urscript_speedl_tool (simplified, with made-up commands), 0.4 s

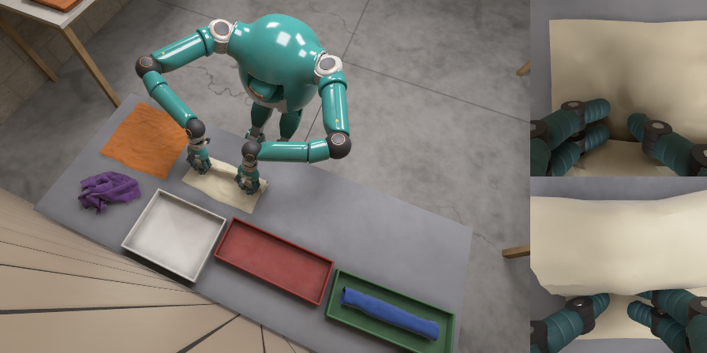R -263 1091 532, -10 97 -24, 91 0 -40, 13, tips 0 -16 146, 12 15 147, -12 14 146. L -55 1089 440, -11 97 -23, -91 0 42, 13, tips 0 16 145, 12 -15 147, -12 -15 147. Base. Camera 1116, 2 91 42, 100 -2 0

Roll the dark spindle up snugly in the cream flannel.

right: speedl(in_tool([-0.024, 0.000, -0.006, 0.00, 0.00, 0.00]), a=5)
right: rq_move(229)
right: set_thumb([0.000, 0.000, 0.000])
right: set_index([0.000, 0.000, 0.000])
right: set_middle([0.000, 0.000, 0.000])
left: speedl(in_tool([0.026, -0.002, -0.005, 0.00, 0.00, 0.00]), a=5)
left: rq_move(228)
left: set_thumb([0.000, 0.000, 0.000])
left: set_index([0.000, 0.000, 0.000])
left: set_middle([0.000, 0.000, 0.000])
set_base([0.000, 0.000, 0.000])
